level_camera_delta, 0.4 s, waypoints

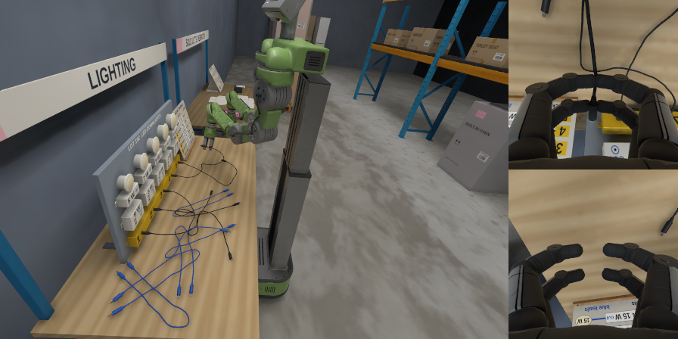R -102 718 1595, 0 100 0, -17 0 -99, 22, tips 18 -19 131, 18 19 131, -18 19 131, -18 -20 131. L -220 717 1324, -14 99 0, 0 0 -100, 0, tips 19 7 130, 18 -4 129, -18 -11 129, -18 12 129. Base. Camera 1636, 5 54 84, 100 -10 0

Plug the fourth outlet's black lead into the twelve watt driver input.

R500499499500500500499t500500500i500500500m500501500r500500500 L501499500500499499500t500487490i500520485m500520486r500479487 B511493500
